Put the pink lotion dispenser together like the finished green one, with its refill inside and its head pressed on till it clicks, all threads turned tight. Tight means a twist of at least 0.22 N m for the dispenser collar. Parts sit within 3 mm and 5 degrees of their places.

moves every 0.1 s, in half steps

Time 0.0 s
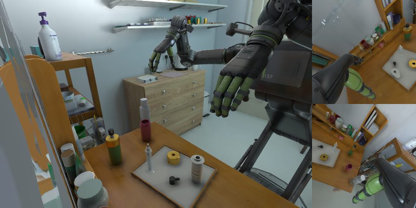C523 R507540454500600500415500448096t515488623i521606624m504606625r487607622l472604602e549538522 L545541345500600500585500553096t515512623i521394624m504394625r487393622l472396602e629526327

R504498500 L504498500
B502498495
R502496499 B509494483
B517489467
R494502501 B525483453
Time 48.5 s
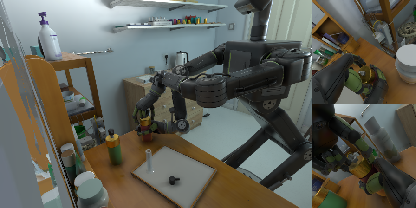C523 R472613426413521456455500589010t515532622i521563624m505550623r488556620l472572609e530554477 L481596431499600501586500550062t515492624i524414626m506415626r490459566l479461560e541543373

L504498502499390498500e481510608
L505500501499414498500
L505498501497458499500
hold
hold
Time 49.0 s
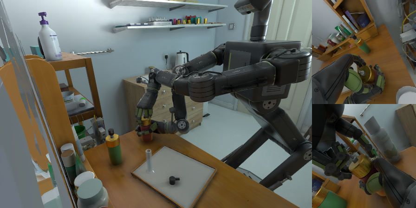C523 R472613426413521456455500589010t515532622i521563624m505550623r488556620l472572609e530554477 L481596431500600500553500585062t515492624i524414626m506415626r490459566l479461560e539545390

hold
hold
Lt500495500i500505500m500505500
hold
L503500501500502500500t500495500m500505500
L503500501500504500500t500496500i500505500m501506500
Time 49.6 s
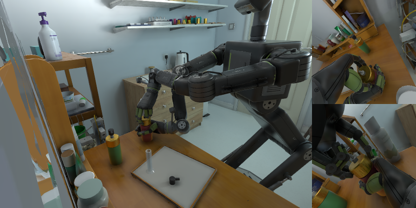C523 R472613426413521456455500589010t515532622i521563624m505550623r488556620l472572609e530554477 L481596431500600500554500584052t515487624i524419626m506420626r490459566l479461560e539545390

Rt502522493l501497500 L502498499500514500500t500496500i500505500m501506500
L502498499500528500500t500501500i500505500m500501500
L501498502500560500500t500493500i500503500m500503499
L501498502500590500500t501478497i499508499m500510497r500500498l500500498e512486417
L503500501502604499500t502465492i498515497m500516495r500500497
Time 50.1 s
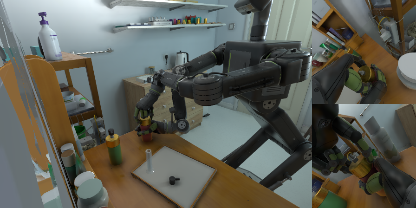C523 R472613426413521456455500589010t516532622i521563624m505550623r488556620l473572609e530554477 L481596431500600500589500546048t515485625i524422626m506422626r490459565l479461559e540544378

L504500500502606499500t503464490i498517496m499517494l501500497
L503498501502606499500t503463489i498519496m499520494r500500497
L503498501502604499500r500500497l501500497e527492434
L500498500501594502500t502464489e520480451
L501498502501584502500r500500497l500500498
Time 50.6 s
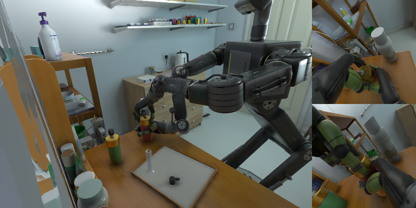C523 R472613426413521456455499589010t516532622i521563624m505550623r488556620l473572609e530554477 L481596431500600499590500457046t516484624i524422625m505423625r490460561l480461555e547541359

L501498502502576499500l500500498
Rt500521493r500495498 L501498502502574499500
L501498502503574501500r499499498l500499498
L501498502500576500500
L501498502500580500500
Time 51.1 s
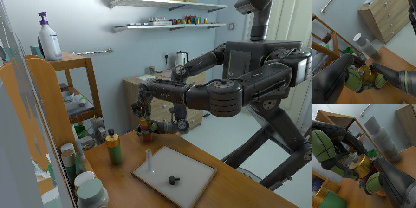C523 R472613426413521456455499589010t516532622i521563624m505550623r488555620l473572609e530554477 L481597430501600500541499409046t516484624i524422625m505423625r490459558l479460552e547544359

L502498503501584502500t501464489m501519494r500499498l500499499e476536567
L504498502501582502500
L504498502500578500500
L501498502498572501500
L504496502498548501500
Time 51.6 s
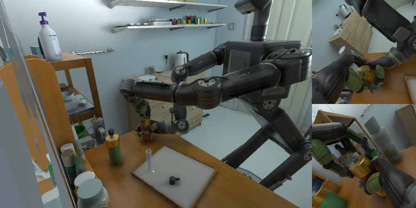C523 R472613426413521456455500589009t516532622i521563624m505550623r488555620l472572609e530554477 L481597431500600501473501404046t515484624i524423625m506423625r490458556l478459551e540547380

hold
hold
hold
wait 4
L503494501t501479496i499510498m500511497r500499500
L503494501500498500500t500498500i500501500m500501500r500500499
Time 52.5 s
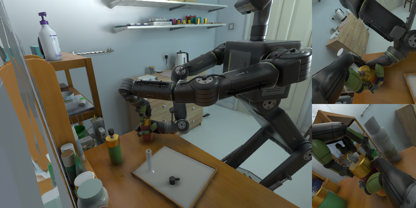C523 R472613426413521456455500589009t516532622i521563624m505550623r488555620l473572609e530554477 L481597431500600500469500405046t514484624i524423625m506423625r490458556l478459551e540546384

L503494501500490500500t500502500i500498500m500498500r500501500
L503494501501478502500t500503500i500496500m500496500r500501500
L502496499501452502500t501509500i500491500m500491500r500501502l500501502
L503500498500428500500i499491500m500493500r500499504l500501503
L504500500500418500500t501504500i499496500m500497500r500501505e530508416
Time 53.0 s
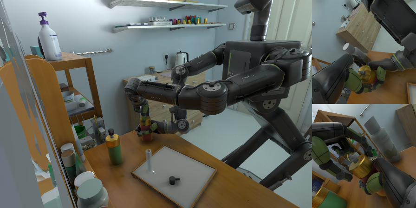C523 R472613426413521456455500589009t516532622i521563624m505550623r488555620l473572609e530554477 L481596431500600500503500400064t515493625i524414626m506414626r490459558l478460553e543549370

L504498502500416500500t500499500i499501500l501501505
L504498502500416500500i500502500r500502504
L504498502501418502500l501501504
L503498501503420501500t500499500r500500502l500500502
L501498502502420499500r500500502l500500502e503498494
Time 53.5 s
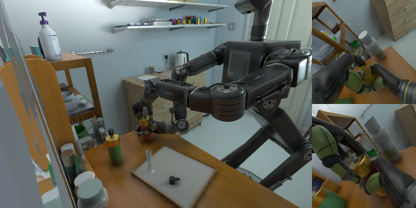C523 R472613426413521456455500589009t516532622i521563624m505550623r488555620l472572609e530554477 L481596430500600500571500430063t515492625i524414626m506414626r490461564l479461559e548546357

L501498502500418500500l500500501
L502498503500414500500r500500502
L502496503500408500500r500499501
L501498502498400501500
L501498502497396499500e470504580
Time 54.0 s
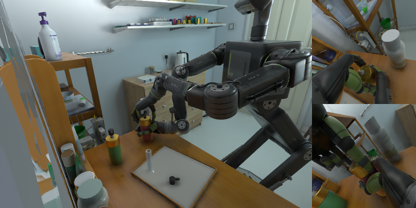C523 R472613426413521456455499589009t516532622i521563624m505550623r488555620l472572609e530554477 L481596430500600501600500505062t515492625i524414626m506414626r490460566l479461560e545548365

Rt499521493r501496499 L501498502497394499500
L501496502497394499500
L505498501499402498500e483506595
L505500501497438499500
hold
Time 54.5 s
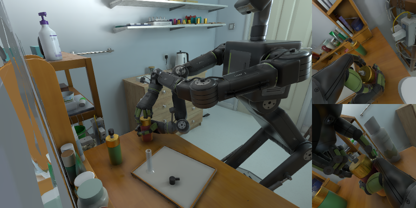C523 R472613426413521456455500589010t515532622i521563624m505550623r488556620l473572609e530554477 L481596431499600500563500578062t515492625i524414626m506414626r490460566l479461560e540549386

L504498500499496498500
hold
L503498501500500500500t500496500i500505500m500505500
L503500501
L503500501500502500500t500496500i500505500m500505500
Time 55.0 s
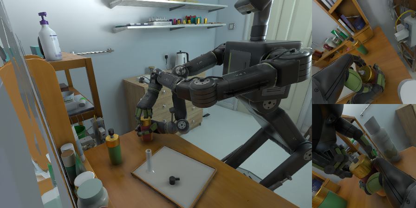C523 R472613426413521456455500589010t515532622i521563624m505550623r488556620l473572609e530554477 L481596431500600500561500579056t515489625i524418626m506418626r490460566l479461560e540549387

Lt500496500i500505500m500506500
L502498499500504500500t500496500i500505500m500506500
L503498501500514500500t500496500i500500499m500506500
L503498501500528500500t500494500i500503500m500503499
L501498502500560500500t501480497i499510499m500509497r500500498l500500498
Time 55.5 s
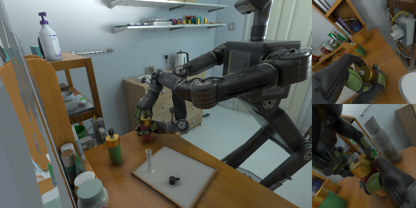C523 R472613426413521456455500589010t515532622i521563624m505550623r488556620l473572609e530554477 L481596431500600500570500571050t516487625i524421625m506422626r490460566l479461560e540549384

L501500502500588500500t502467492i498517498m500516495r500500497l501500497e517492417
L503500501502602499500t502465490i498518496m500517494
L503500501502604499500t502464489i498520496m500520494r500500497l501499497
L503500501502604499500r500500497e527492427
L503500501502602499500l500500498
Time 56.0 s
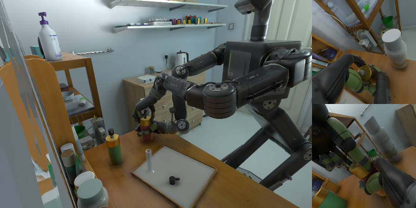C523 R472613426413521456455500589009t515532622i521563624m505550623r488556620l473572609e530554477 L481597431500600500599500489046t515484624i524422625m506423625r491460562l479460555e546547362

L501498502500592500500r500500497l500500498e518486460
L501498502503582501500
L501498502502578499500r499499497l500499498
L502498503500578500500
Rt501521493 L504498502500578500500
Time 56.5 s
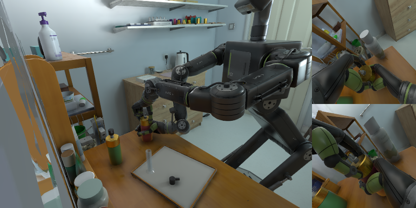C523 R472613426412521457456499590009t515532622i521563624m505550623r488556620l473572609e530554477 L481597430500600500563500423046t521484624i523422625m505424625r490459558l479459553e548546358

L505498504502560499500t495464489m500518494r500499498l500499499
L505498504502530499500t491464489
L506498503500512500500
L506498503t487464490m502516495r500498499l500499499
Lt489465490r500499500
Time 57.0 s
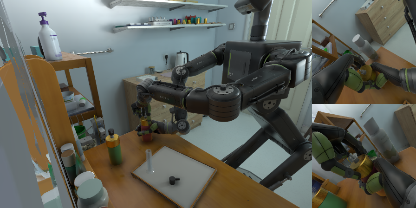C523 R473613426412520458457499590009t516532622i521563624m505550623r488556620l473572609e530555476 L481597431500600501542501409045t525484624i522422625m504426625r490458556l478458551e547548361

L506498503498502501500t495484498i500510499m501507498
L505498501498500501500t501500500i500499500m499500500r500501500l500501501
Rt499520494i501493499r500495498 Lt500502500i500497500m500498500r500501500
L504496502499500498500t499504500i500495500m500495500e500490500
L504482502499498498500t496508500i500491500m501491500r500501502l501501502e499484498
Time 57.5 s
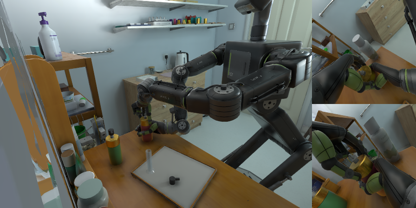C523 R473613426412521457456499590010t515532622i522563624m505550623r488555620l473572609e530554477 L481596431500600500543500410051t525487624i522419626m503423626r490458556l478459552e547547360

L503458501t493507500i501495500m502490500r500501504l501501504
L503432501t492503500i501499500m503494500
L502410499m502499500r500501506
L513428470500498500500t497498500l500500502
L529474426t498499500r500500504
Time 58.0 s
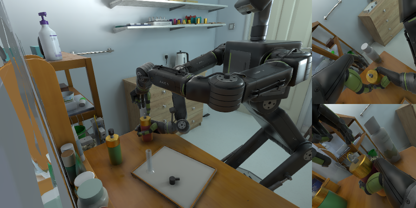C523 R472613426413521456455500589010t515532622i522563624m505550623r488555620l473572609e530554477 L482580428500600500544500410062t517492624i523415626m506415626r490460563l478460556e547539357

L542516393500498500500r500500502l500500502e557510414
L548534383500498500500r500500502e567516413
L547542381l500500502e571522422
L546544384e574524432
L547542385499498498500l500501501e575514438
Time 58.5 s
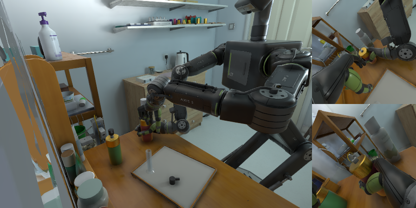C523 R472613426413521456455499589010t515532622i522563624m505550623r488555620l473572609e530554477 L492587400499600500545500411062t515492624i523415626m506415626r490460566l478460558e566544335

L546542384l501501501
L546542384500498500500
L546540384500498500500
L541544395
L535548413499498498500
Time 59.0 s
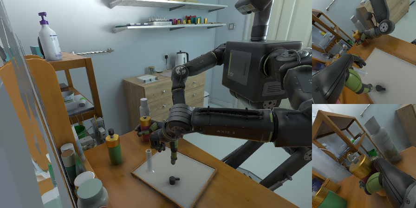C523 R472613426413521456455499589010t515532622i522563624m505550623r488555620l473572609e530554477 L505601366499600500547501412062t515492624i523415626m506415626r490460566l479461560e586547323

Rt501521493i499492498 L523550443
L511548475e503510501
L505534497
L502514503
hold
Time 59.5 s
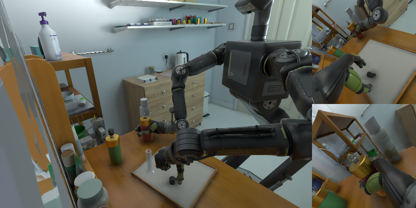C523 R472613426413521456455500589009t515532622i521563624m505550623r488555620l473572609e530554477 L508611358500600500547500412062t515492624i523415626m506415626r490460566l479461560e589549322

L501496502
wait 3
L499496503
hold
L499498503
hold
hold
